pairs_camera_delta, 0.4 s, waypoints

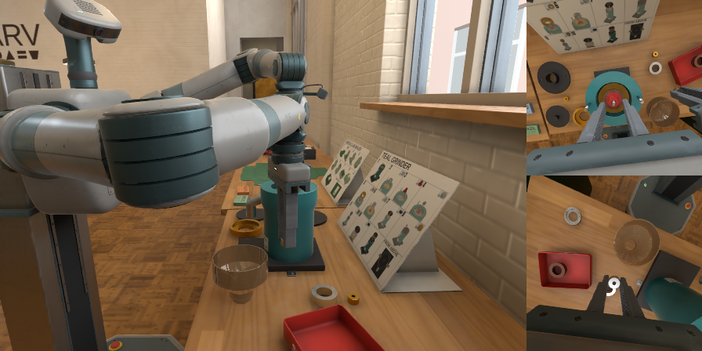R 50 132 666, 1 97 24, -25 -23 94, 26. L 69 -18 850, 1 97 24, 1 24 -97, 40. Base. Camera 449, -2 -97 -24

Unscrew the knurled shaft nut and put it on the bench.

R: position x=+0 y=+112 z=+20 rotation rx=+0.6 ry=+19.6 rz=+4.6 grip=-9 | L: position x=+0 y=+1 z=-1 rotation rx=-0.1 ry=+0.1 rz=-0.2 | base forward=+0 left=+0 turn_left=+0.0
